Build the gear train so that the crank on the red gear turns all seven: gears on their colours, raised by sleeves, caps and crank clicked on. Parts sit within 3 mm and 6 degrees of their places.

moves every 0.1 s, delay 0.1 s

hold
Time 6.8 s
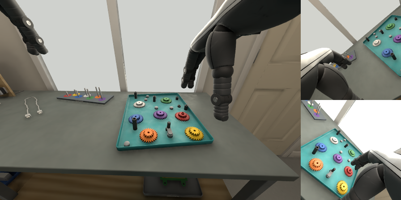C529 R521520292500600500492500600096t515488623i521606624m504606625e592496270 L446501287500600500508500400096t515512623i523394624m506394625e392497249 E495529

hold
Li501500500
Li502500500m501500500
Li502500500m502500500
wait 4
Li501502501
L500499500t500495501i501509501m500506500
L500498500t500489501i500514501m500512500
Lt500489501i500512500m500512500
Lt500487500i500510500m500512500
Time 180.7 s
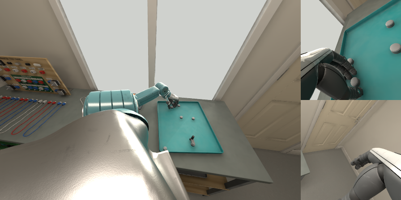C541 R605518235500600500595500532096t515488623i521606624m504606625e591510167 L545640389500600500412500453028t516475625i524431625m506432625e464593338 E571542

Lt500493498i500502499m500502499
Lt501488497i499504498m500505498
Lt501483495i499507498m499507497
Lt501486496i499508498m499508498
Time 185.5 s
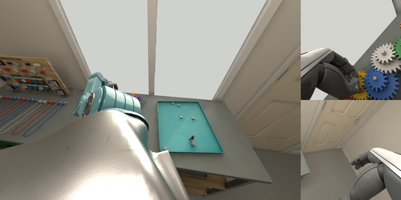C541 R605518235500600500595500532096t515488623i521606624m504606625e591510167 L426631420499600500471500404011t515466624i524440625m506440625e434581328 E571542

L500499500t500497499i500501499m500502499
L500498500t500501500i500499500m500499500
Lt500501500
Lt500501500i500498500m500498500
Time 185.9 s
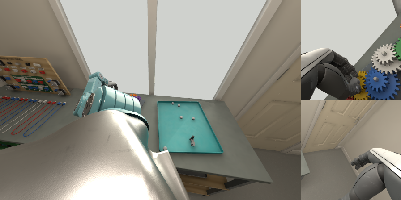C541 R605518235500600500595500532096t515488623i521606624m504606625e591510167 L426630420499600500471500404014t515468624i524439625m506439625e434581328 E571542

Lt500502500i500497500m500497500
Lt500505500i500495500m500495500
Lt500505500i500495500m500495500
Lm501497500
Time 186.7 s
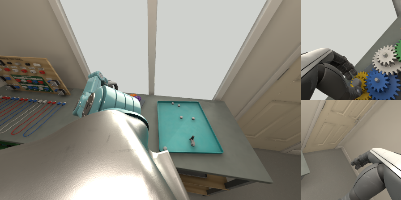C541 R605518235500600500595500532096t515488623i521606624m504606625e591510167 L427628420499600500471500404025t515473624i524433625m506433625e434581328 E571542

L520468491t500502500i500498500m500498500
L535471485
L548480479
L555489476i500500501
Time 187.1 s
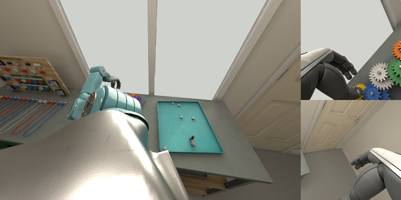C541 R605518235500600500595500532096t515488623i521606624m504606625e591510167 L438617415499600501471500404028t515475624i524431625m507431625e431581323 E571542

L557497475
L558502476
L558503476
L558503476
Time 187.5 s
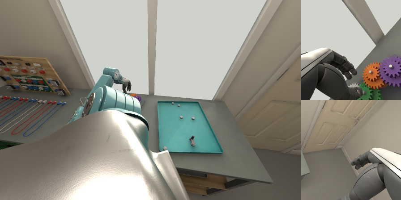C541 R605518235500600500595500532096t515488623i521606624m504606625e591510167 L465615404499600501471500404029t515475624i524431626m507431625e433589316 E571542

L558503475
L558504475
L557504475
L557503476
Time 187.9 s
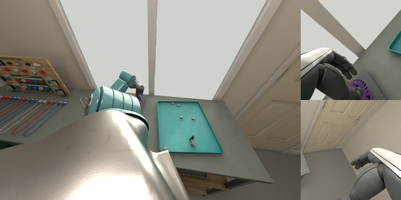C541 R605518235500600500595500532096t515488623i521606624m504606625e591510167 L486617394499600501471500404029t515475624i524432626m507431625e437593316 E571542

L557503476
L557503476
L557504475
L557504475
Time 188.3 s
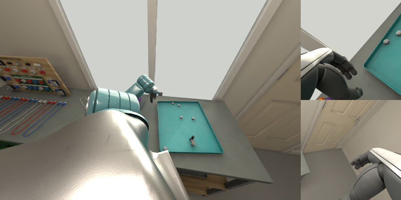C541 R605518235500600500595500532096t515488623i521606624m504606625e591510167 L510618384499600501471500404029t515475624i524432626m507431625e446598321 E571542

L558503476
L558504476
L557506475
L556511475
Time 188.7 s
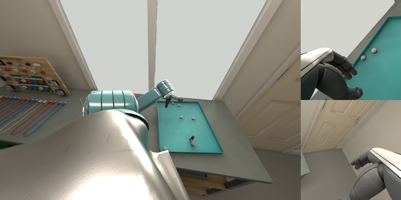C541 R605518235500600500595500532096t515488623i521606624m504606625e591510167 L535620374499600501471500404029t515475624i524432626m507431625e462601328 E571542

L553517477
L543526481
L531532486
L517528492
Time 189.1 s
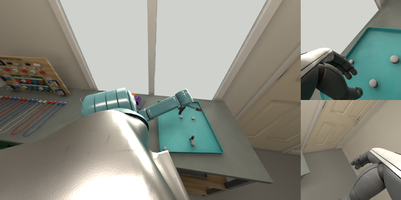C541 R605518235500600500595500532096t515488623i521606624m504606625e591510167 L555629365499600500471500404029t515475624i524432626m507431625e479605328 E571542

L507520497
L501510499
L500504499500500499500
hold
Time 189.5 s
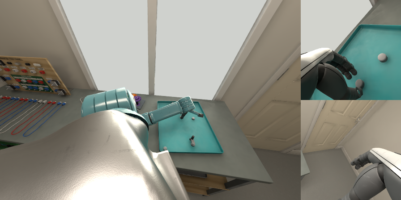C541 R605518235500600500595500532096t515488623i521606624m504606625e591510167 L558636363500600500471500404029t515475624i524432626m507431625e482607324 E571542

hold
L500504501
L500507500
L500510500
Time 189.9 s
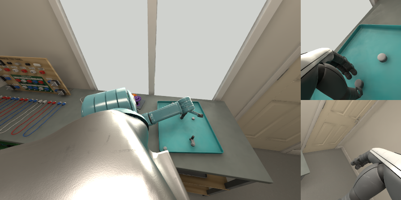C541 R605518235500600500595500532096t515488623i521606624m504606625e591510167 L558637363500600500471500404029t515475624i524432626m507431625e481607324 E571542

L499510500
L499507500
hold
hold
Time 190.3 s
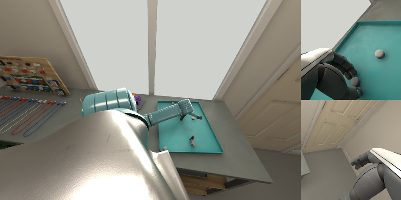C541 R605518235500600500595500532096t515488623i521606624m504606625e591510167 L558640363500600500471500404029t515475624i524432626m507431625e481608323 E571542

Lt500498501i500504500m500502501
Lt500492501i500509500m500508501
Lt500488500i500509500m500512500
Lt500493500m500506500
Lt500496499i500505499m500505499
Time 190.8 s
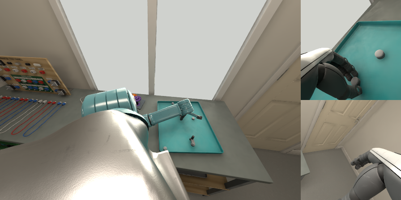C541 R605518235500600500595500532096t515488623i521606624m504606625e591510167 L558640363500600500471500404016t515469625i524439626m507438626e481608323 E571542

Lt501493498i499504499m500503498
Lt501487496i499506498m499506497
Lt502482494i498507497m499507496
Lt502486495i499506497m499506497
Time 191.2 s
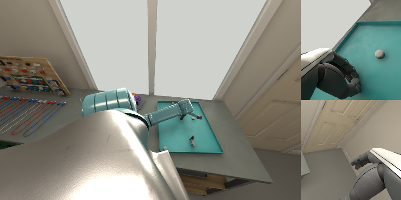C541 R605518235500600500595500532096t515488623i521606624m504606625e591510167 L558640363500600500471500404013t515468625i524441626m507440625e481608323 E571542

Lt501489497i499504499m500505498
Li499505499
Lt501490497
hold
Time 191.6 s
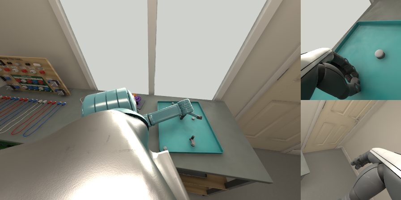C541 R605518235500600500595500532096t515488623i521606624m504606625e591510167 L558640363500600500471500404012t515467624i524441626m506439625e481608323 E571542

L500499500
L500493500
L498485501
L489474505
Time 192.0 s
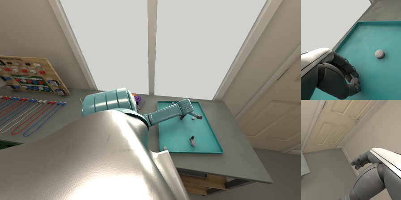C541 R605518235500600500595500532096t515488623i521606624m504606625e591510167 L558639363500600500471500404012t515467624i524441626m506439625e481608323 E571542

L477466509
L463467514499500500500
L452473518t501488496i499506497m500507497
L445481521t502486495i498507497
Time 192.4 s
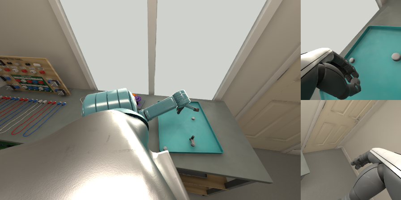C541 R605518235500600500595500532096t515488623i521606624m504606625e591510167 L546625368501600500471500404012t515467624i524441626m506439625e470604327 E571542

L442487522t502485495m500508497
L441491523
L441493523
L441493523
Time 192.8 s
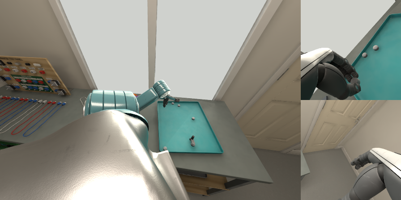C541 R605518235500600500595500532096t515488623i521606624m504606625e591510167 L525620376501600500471500404011t515467624i523441625m507439625e456601325 E571542

L441493523500500501500e465487485
L441494523
L441493523
L441493523
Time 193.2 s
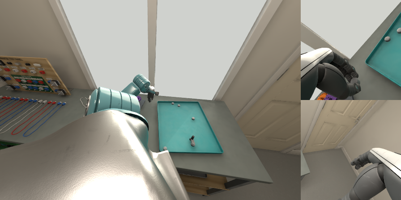C541 R605518235500600500595500532096t515488623i521606624m504606625e591510167 L497617387500600499471499404011t515467624i523441625m507439625e439595317 E571542

L441494523
L441494522
L441494522
L442494523
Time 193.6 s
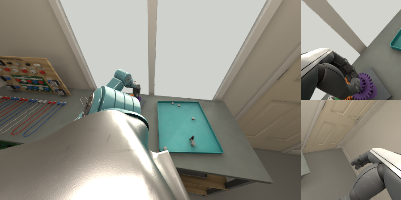C541 R605518235500600500595500532096t515488623i521606624m504606625e591510167 L475614395500600499471499404011t515467624i523441625m507439625e433591314 E571542

L442495523
L442500522
L444508521
L454519518
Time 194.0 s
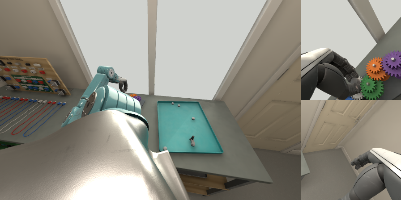C541 R605518235500600500595500532096t515488623i521606624m504606625e591510167 L450613405500600499471499404011t515467624i523441625m507439625e428585315 E571542

L467527513
L482527507
L494520503
L499510500t501488496i499506498
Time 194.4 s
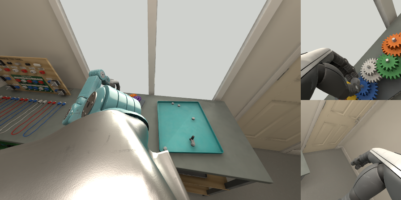C541 R605518235500600500595500532096t515488623i521606624m504606625e591510167 L435622410500600499471499404011t515467624i523441625m507439625e429584318 E571542

L500504499500500500500t501490497i500504499m499506497
hold
hold
hold
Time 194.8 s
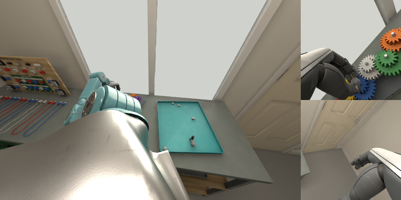C541 R605518235500600500595500532096t515488623i521606624m504606625e591510167 L435625410500600499471499404012t515467624i524441625m506440625e429585318 E571542

L500502501
L501505501501500500500t501489497i499505499
L501506500t501488497
L500506499i499506498
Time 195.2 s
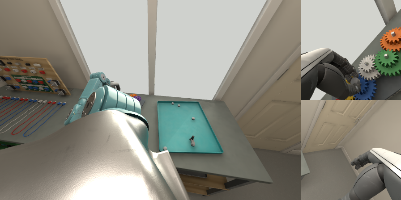C541 R605518235500600500595500532096t515488623i521606624m504606625e591510167 L435626411500600500471500404012t515467624i524441625m506440625e430585318 E571542

L500505500m500507498
L500505500m500507497
Lt502487496
Lt502486496
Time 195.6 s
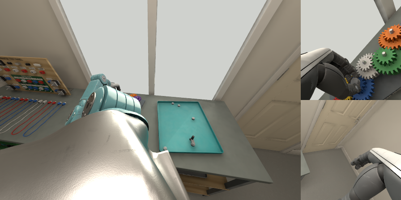C541 R605518235500600500595500532096t515488623i521606624m504606625e591510167 L435628411500600500471500404011t514467624i524442625m506440625e430586317 E571542

hold
hold
Lt501492498i499503499m500504499
L500499501t500499500i500501500m500501500
Lt500501500i500499500m500499500
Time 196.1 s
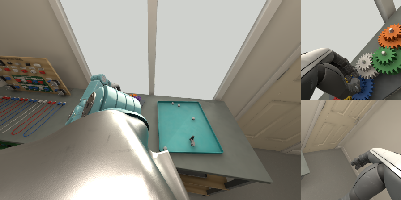C541 R605518235500600500595500532096t515488623i521606624m504606625e591510167 L435628410500600500471500404011t514467624i524442625m507440625e430586317 E571542

L500499500t500501500i500498500m500499500
Lt500502500i500498500m500498500
Lt500502500i500497500m500497500
Lt501506500i500493500m500494500
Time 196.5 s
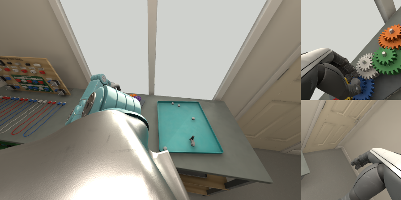C541 R605518235500600500595500532096t515488623i521606624m504606625e591510167 L435628411500600500471500404016t514470625i525440625m507438626e430586317 E571542

Lt501504500m500495500
Li499495500
hold
hold
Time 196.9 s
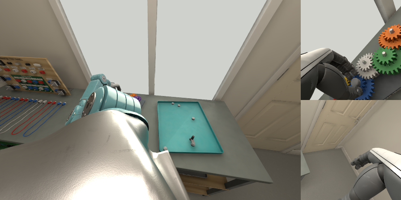C541 R605518235500600500595500532096t515488623i521606624m504606625e591510167 L435628411500600500471500404026t514474625i524433625m507432626e430586317 E571542

L500499500
L500492500
L503484500500501500500
L514474498500503500500
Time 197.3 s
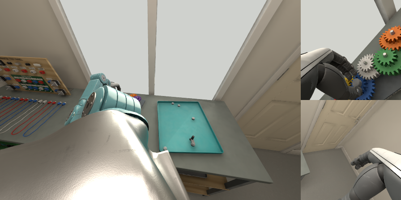C541 R605518235500600500595500532096t515488623i521606624m504606625e591510167 L435626411500600500471500404027t514474625i524432625m507432626e430586317 E571542

L527468496500504500500t501501500i500499500m500499500
L544473494500507501500
L557484492499509500500
L564495491499511500500
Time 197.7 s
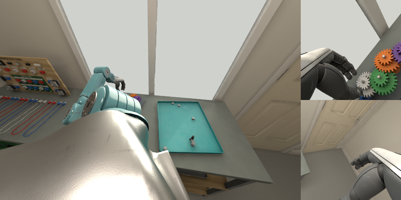C541 R605518235500600500595500532096t515488623i521606624m504606625e591510167 L449615409499600500463500407028t515475625i524432625m507431626e429584318 E571542

L566501491500512500500
L566504491500512499500
L565505491500512499500
L565506491500512499500
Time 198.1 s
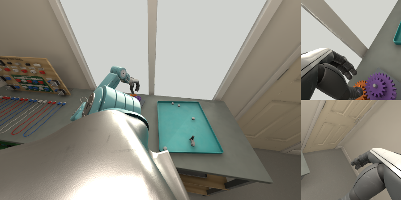C541 R605518235500600500595500532096t515488623i521606624m504606625e591510167 L477615405499600500448500414028t515475625i524432625m507431626e433586322 E571542

L565506491500513499500
L565505491500513500500
L565505491500513500500
L565505491500513499500
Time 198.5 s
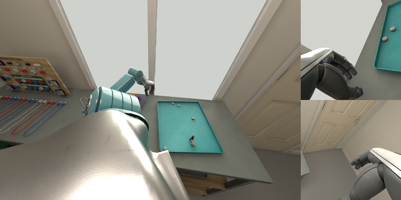C541 R605518235500600500595500532096t515488623i521606624m504606625e591510167 L504618401499600500433500426028t515475625i524432625m507431626e441587330 E571542

L565505491500513499500
L565505491500512499500
L565507491500512499500
L564511492499511499500
